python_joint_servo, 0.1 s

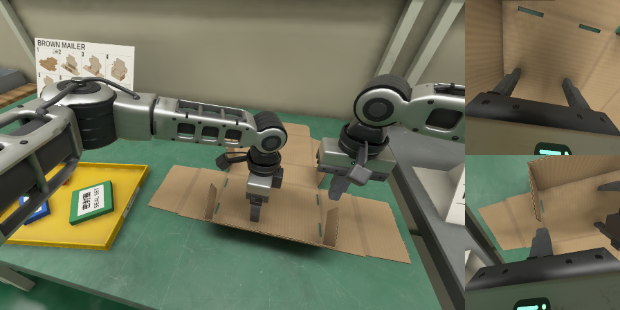R joints 94 38 -97 103 92 -85 67, 433 -138 97, -1 0 -100, 3 100 0, 0. L joints 85 15 -101 87 86 -77 -20, 442 18 15, 0 0 -100, 100 -4 0, 84. Torso joints 363. Base. Head 11 41. Camera 120 17 444, 74 15 -66, 20 -98 0
right.servo_j([1.635, 0.662, -1.690, 1.802, 1.608, -1.486, 1.168])
right.gripper.move(0.000)
left.servo_j([1.486, 0.259, -1.768, 1.514, 1.500, -1.351, -0.344])
left.gripper.move(0.084)
torso.move(0.363)
base.move(0.000, 0.000, 0.000)
head.move(0.201, 0.722)

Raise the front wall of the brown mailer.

right.servo_j([1.621, 0.577, -1.670, 1.565, 1.614, -1.501, 1.016])
left.servo_j([1.472, 0.255, -1.779, 1.507, 1.486, -1.336, -0.340])
torso.move(0.362)
